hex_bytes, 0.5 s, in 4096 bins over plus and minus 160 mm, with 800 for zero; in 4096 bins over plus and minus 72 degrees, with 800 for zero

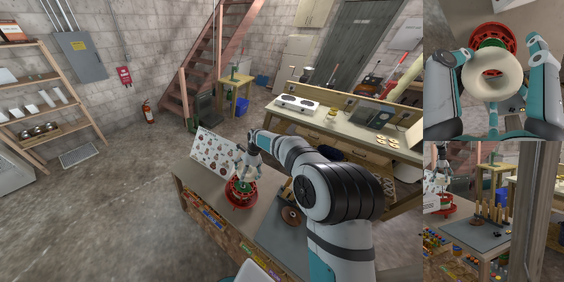R 211 658 499, 1 100 -1, 96 -1 -29, 106, tips 0 -66 147, 89 -29 145, 34 47 147, -35 48 147, -89 -29 145. Base. Camera 954, 0 66 75, 100 0 0

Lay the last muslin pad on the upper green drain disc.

8067EAB968008008006B5800800800800800800800800800800800800800800800800800800
